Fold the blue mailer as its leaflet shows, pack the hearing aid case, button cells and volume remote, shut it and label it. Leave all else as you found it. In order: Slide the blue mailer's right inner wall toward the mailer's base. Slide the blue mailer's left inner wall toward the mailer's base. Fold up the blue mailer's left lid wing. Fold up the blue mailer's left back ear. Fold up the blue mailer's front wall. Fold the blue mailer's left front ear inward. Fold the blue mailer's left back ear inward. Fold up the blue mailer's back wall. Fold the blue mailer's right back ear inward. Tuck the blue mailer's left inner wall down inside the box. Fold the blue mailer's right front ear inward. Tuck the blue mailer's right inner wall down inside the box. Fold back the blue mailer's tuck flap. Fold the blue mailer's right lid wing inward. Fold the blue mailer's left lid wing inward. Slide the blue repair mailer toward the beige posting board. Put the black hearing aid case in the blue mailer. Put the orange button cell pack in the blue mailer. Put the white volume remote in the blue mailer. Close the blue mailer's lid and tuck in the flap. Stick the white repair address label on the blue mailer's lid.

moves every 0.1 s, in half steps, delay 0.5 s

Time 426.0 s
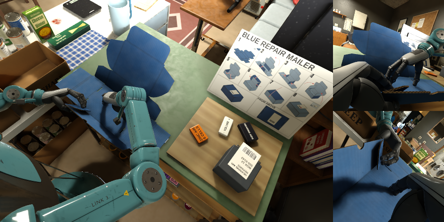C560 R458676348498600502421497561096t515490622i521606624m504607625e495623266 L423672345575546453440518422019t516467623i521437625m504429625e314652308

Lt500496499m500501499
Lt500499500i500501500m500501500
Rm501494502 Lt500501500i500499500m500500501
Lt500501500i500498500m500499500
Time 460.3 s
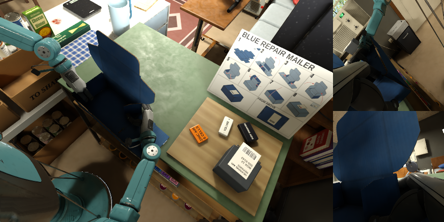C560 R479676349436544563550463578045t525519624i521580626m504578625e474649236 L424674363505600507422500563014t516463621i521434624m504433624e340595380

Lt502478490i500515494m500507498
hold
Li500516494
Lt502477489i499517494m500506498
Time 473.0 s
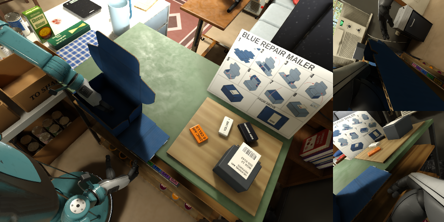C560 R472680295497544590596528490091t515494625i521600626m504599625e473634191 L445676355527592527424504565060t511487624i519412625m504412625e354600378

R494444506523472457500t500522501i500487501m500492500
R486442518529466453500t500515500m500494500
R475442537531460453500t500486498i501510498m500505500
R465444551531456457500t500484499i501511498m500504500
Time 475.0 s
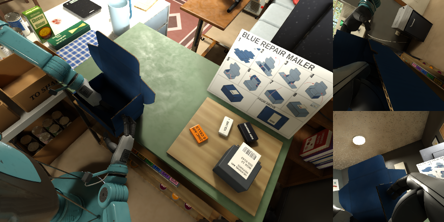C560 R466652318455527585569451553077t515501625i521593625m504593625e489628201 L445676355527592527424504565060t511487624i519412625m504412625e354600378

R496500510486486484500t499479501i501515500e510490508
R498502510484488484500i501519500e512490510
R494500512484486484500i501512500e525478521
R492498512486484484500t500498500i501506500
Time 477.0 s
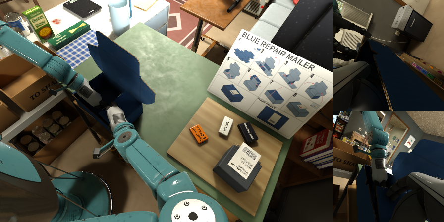C560 R462657324475594522472472592068t515505624i521588625m504590625e514577243 L445676355527592527424504565060t511488624i519412625m504412625e354600378

R506520508506480494500t499491501i500504501e504546488
R506522506506484496500t500501500i500498500m500500501
R506520504504490498500t500507499i500496499m500499500
R506518502500494500500t500508499i500496499
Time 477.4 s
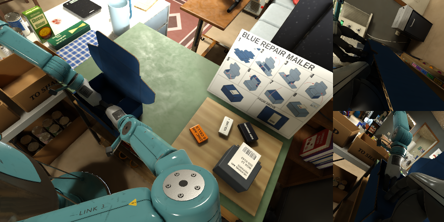C560 R464662326487598517443478579045t516520624i521577625m504583625e512574252 L445676355527592527424504565061t511488624i519412625m504412625e354600378

R506516502t500507499i500495499m500497499
R506516502500498500500i500495500m500497500
R506516500t500504500i500495500m500497500
R504516502498498498500i500496500
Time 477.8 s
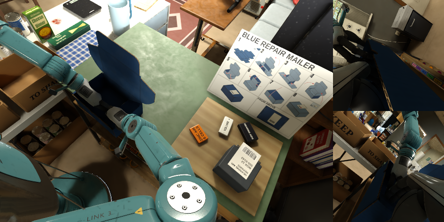C560 R465665328489597520432478570054t515512625i521581626m504582625e513583250 L445676355527592527424504565061t511488624i519412625m504412625e354600378

R496526506486492482500t500503500i500496500m500497500
R494536512473486467500t500503500i500496500
R500526510477490471500i500495500m500497500
R506512504490496486500t500505500i500495500m500497500
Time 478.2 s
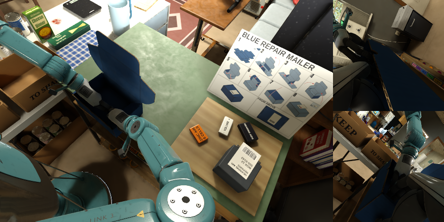C560 R466668327488597520430478568041t515522624i521577625m505579625e513587249 L445676355527592527424504565061t511488624i519412625m504412625e354600378

R508504498498500496500t500507499i500495500m500497500
R508502498t500508498i500494499m500497499
R506502500t500507498i500492498m500496499
R506502500t500507498i500492498
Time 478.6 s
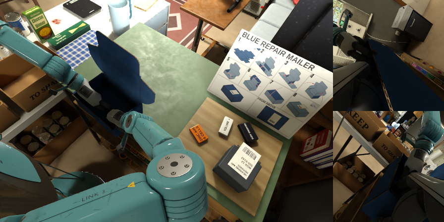C560 R466673328499599511424492565037t515523624i521575625m505576625e510581260 L445676355527592527424504565061t511488624i519412625m504412625e354600378

R506500498t500507499i499491499m500497500e506508490
R506500498t501508499m500497500e508510486
Rt501508498i499489498m500495499e506508488
R506502500t501510498i500486497m500493499
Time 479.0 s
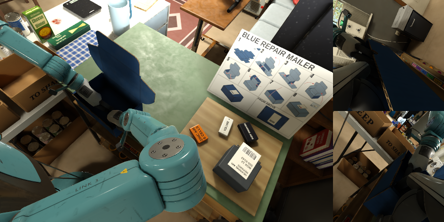C560 R467674327505600506423500564027t516529623i521571625m505572624e508576265 L445676355527592527424504564061t511488624i519412625m504412625e354600378

Rt501511497i500485496m500493498
Rt501512496m500493498
Rt501513496i499485496m500493498
Ri499484496m500493498
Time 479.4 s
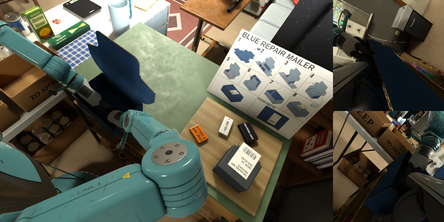C560 R468674327505600506423500564024t516532623i521571626m505571625e509577264 L445676355527592527424504564061t511488624i519412625m504412625e354600378

Rt501514495
Rt501515495i499483496m500492498
Rt501517494i499483495m500492498
Rt502518494
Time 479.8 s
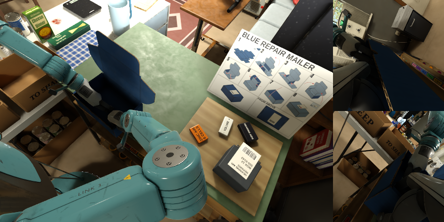C560 R468674327505600506423500564023t516532623i522570625m505570625e509578263 L445676355527592527424504564061t511488624i519412625m504412625e354600378

Rt502519493i499484495m500493498
Rt502520493i499484495m500494498
Rt502520492m500494498
Rt502521492i500489496m500495499
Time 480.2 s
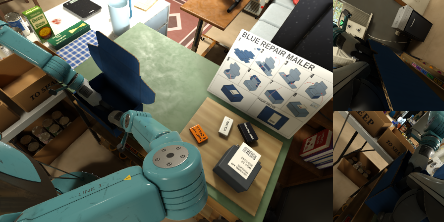C560 R468674327505600506423500564017t516534623i521566625m504567624e509578263 L445676355527592527424504565061t511488624i519412625m504412625e354600378

Rt502521491i500488496
Rt503523490i500487495m500496499
Rt503524489i499485494m500494498
Rt503526488i499484494
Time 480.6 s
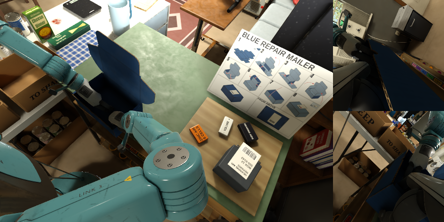C560 R469674326505600506423500564005t516539622i520558623m504560622e509578263 L445676355527592527424504565061t511488624i519412625m504412625e354600378

R496498506t503527487i500484493m500494497
R498496506t502523490i500486495m500495499
R496494506t501516494i500491497m500497500
R496492506t500509497i499495498m500499500
R498490506t500503499i500498499e504506492
R500480508504500504500t500501500i501500500m500500499
R508448514510500512500t500501499i501501500m500501499 L492528508
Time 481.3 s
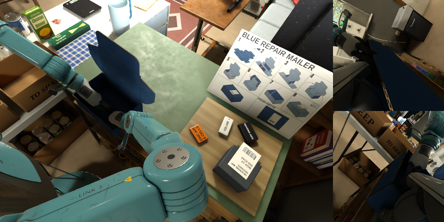C560 R469674326505600506423500564004t516539623i521557624m504558623e509578262 L445676355527592527424504565061t511489624i519413625m504412625e354600378

R516424514514498518500t500501499i500502500m500502500
R526422505514498518500t500501499i500503500m500503500
R528442497512500514500t500499499i500503500m500503500
R522480495506500508500
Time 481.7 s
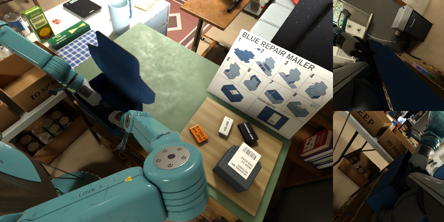C560 R469673326505600506423500564006t516537624i521557624m504558624e510578262 L445676355527592527424504565061t511488624i519412625m504412625e354600378

R512514496t500497500m500500501e502512488
R506526500t500496501i500502500m500501501e500510500
R506520498498502502500t500494501i500506501m500505501e500506498
R516486494496506506500t500494501i499507502m500506501
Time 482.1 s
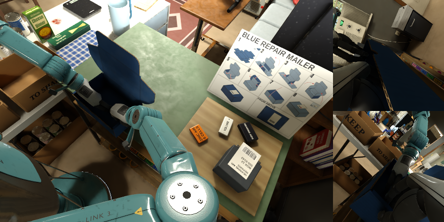C560 R471662328497599514423489563009t516535624i521559624m504559623e514582249 L445676355527592527424504565061t511488624i519412625m504412625e354600378

R528452489490514512500t500495501i499508502m500507502
R534434495485530526500t500495500i500506500m500505501
R536442497479544539500i500502500
R538452499477548545500t500495500i500503500m500504500
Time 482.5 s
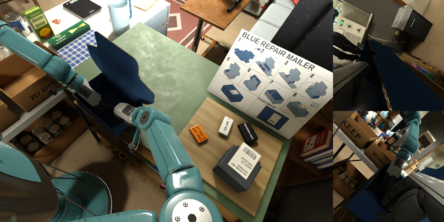C560 R474657327492598518424482562013t516533623i522561624m504562624e514584244 L445676355527592527424504564061t511488624i519412625m504412625e354600378

R538458501477548545500i500502500
R534464501479544541500t500494500i500505500m500505500
R530470501479542539500t500497500i500503500m500502500
R530474503477540539500t500494500i500505500m500505500e499504478
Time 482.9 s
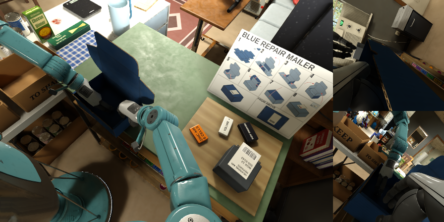C560 R478649325484598514434478572029t515526624i521570626m504569625e515582238 L445676355527592527424504564061t511488624i519412625m504412625e354600378

R532474505473540539500t500497500i500502500m500502500e500510484
R534476505469542541500t500493500i500507500m500507500e500500488
R534478505467544543500t500494500e500496490 Le508502496
R536480507463546545500e500496496
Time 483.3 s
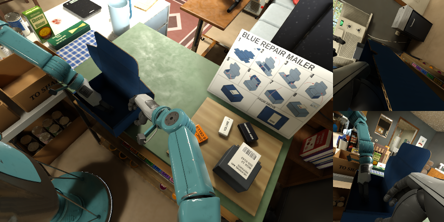C560 R484640324458590509469476592038t515521624i521573625m504574625e515581231 L445676355527592527424504565061t511488624i519412625m504412625e354600378

R536482507461546547500e500490502
R536484509459546549500e500490504
R534484509457544547500e500494506
R530490507457542545500e500494506
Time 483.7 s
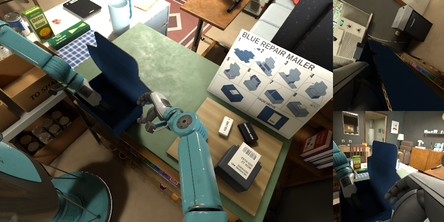C560 R489634325439579509499488599046t515516624i521577625m504578625e515581228 L445676355527592527424504565061t511488624i519412625m504412625e353600379

R526490509459540543500e500492508
R522490509459538543500e500492510
R520490507457536541500
R518490508457536541500
